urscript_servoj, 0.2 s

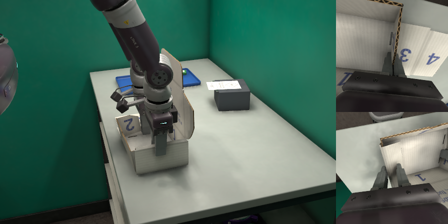R joints -7 44 41 69 18 27 -10, 478 -105 70, -1 14 -99, -2 99 14, 27. L joints -11 61 25 71 1 22 10, 486 104 15, 0 0 -100, 0 100 0, 7. Torso joints 821. Base. Camera 291 -958 585, 22 88 -43, 96 -26 -4
servoj([-0.1268, 0.7664, 0.7143, 1.1981, 0.3095, 0.4720, -0.1682]) # right
rq_move(181) # right
servoj([-0.1919, 1.0678, 0.4418, 1.2460, 0.0124, 0.3817, 0.1827]) # left
rq_move(237) # left
set_torso([0.821])
set_base([0.000, 0.000, 0.0000])

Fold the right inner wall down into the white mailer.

servoj([-0.1303, 0.7638, 0.7139, 1.2010, 0.3059, 0.4718, -0.1623]) # right
rq_move(189) # right
servoj([-0.1957, 1.0996, 0.4373, 1.2229, -0.0079, 0.3880, 0.2045]) # left
rq_move(241) # left
set_torso([0.820])
set_base([0.000, 0.000, -0.0001])
